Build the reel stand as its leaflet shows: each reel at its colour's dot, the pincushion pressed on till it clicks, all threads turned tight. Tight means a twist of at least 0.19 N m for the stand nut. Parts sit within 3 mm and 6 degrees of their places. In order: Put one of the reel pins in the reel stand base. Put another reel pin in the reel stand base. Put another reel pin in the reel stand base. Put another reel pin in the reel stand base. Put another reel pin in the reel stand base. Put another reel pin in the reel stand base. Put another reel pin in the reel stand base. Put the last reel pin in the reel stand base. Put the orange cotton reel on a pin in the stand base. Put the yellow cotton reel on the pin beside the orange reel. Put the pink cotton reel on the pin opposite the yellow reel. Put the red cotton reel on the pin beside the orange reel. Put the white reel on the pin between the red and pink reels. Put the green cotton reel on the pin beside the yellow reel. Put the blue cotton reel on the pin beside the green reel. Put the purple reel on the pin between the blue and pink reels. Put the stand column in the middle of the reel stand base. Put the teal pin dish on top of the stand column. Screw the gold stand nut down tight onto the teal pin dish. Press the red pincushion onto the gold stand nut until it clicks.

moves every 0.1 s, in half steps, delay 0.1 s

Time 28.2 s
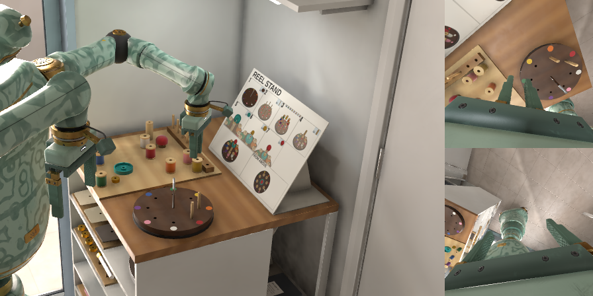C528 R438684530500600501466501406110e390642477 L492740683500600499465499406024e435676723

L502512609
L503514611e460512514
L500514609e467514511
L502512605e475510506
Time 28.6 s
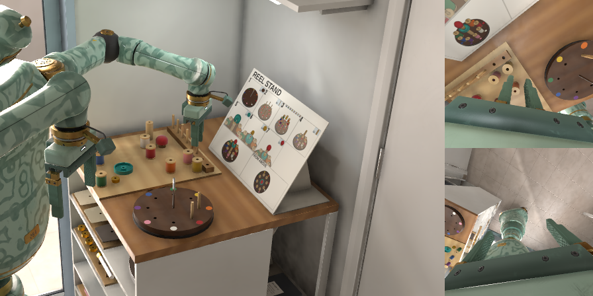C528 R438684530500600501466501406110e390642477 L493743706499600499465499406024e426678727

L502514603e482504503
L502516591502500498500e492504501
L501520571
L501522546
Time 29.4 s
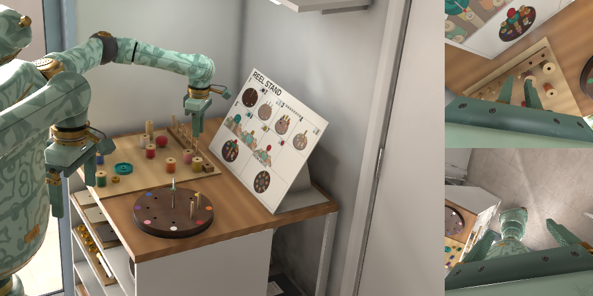C528 R438684531500600500466501406110e390642477 L493749730500600500465500406024e423680728

hold
L500500500
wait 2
L500510500
L500520500
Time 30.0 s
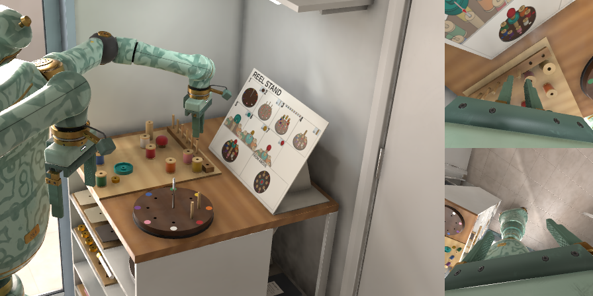C528 R438684531500600500466501406110e390642477 L493749730500600500465500406024e423680728

L500532500
L500536498
L500530498
L500520500
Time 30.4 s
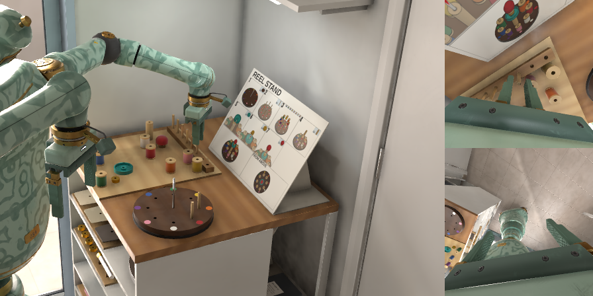C528 R438684531500600500466501406110e390642477 L493757730500600500465500406024e424680727

L498510500
hold
hold
L500498500500500500476
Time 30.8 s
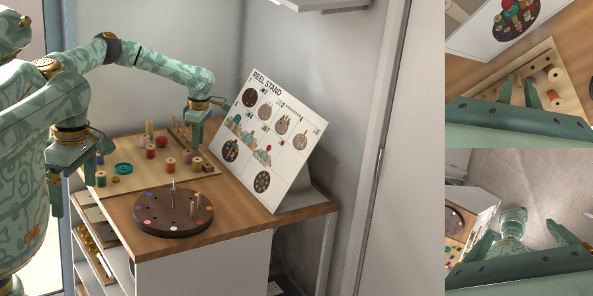C528 R438684531500600500466501406110e390642477 L493759730500600500465500406024e425680727

hold
hold
hold
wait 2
L498484500
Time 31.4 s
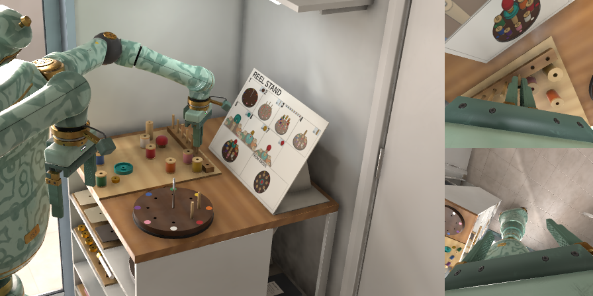C528 R438684531500600500466501406110e390642477 L493758730500600500465500406007e425680727

L498466498
L499446492
L499436482
L496446462
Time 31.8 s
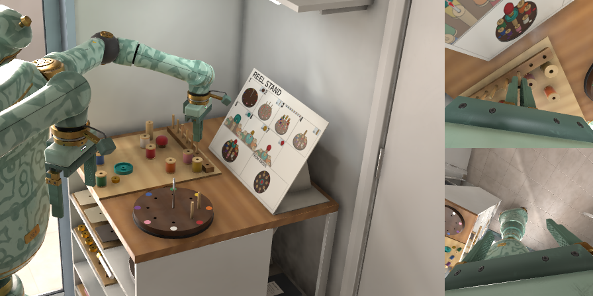C528 R438684531500600500466501406110e390642477 L493752729500600500465500406007e423680728

L497462438
L495484416
L495500404
L495506398
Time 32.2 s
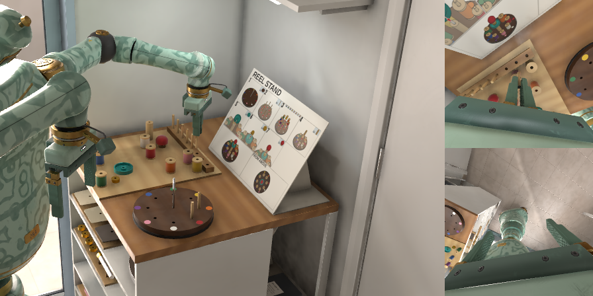C528 R438684531500600500466500406110e390642478 L493744718500600501465501406007e422679728

L494506396
L494504396
L496504395
L496506393
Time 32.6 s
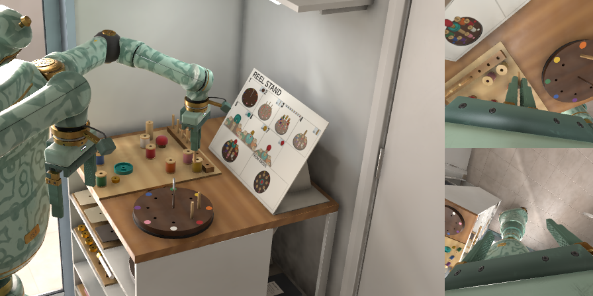C528 R438684531500600500466500406110e390642478 L492745696500600501465501406007e427678726

L494508396
L493510404e551494474
L495516416e548492472
L497522438e539492476
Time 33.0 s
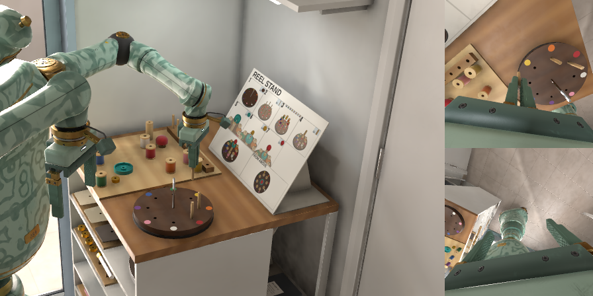C528 R438684530500600500466500406110e390642478 L491747675500600501465501406007e438677721

L496528462
L500520484
L499512496
hold
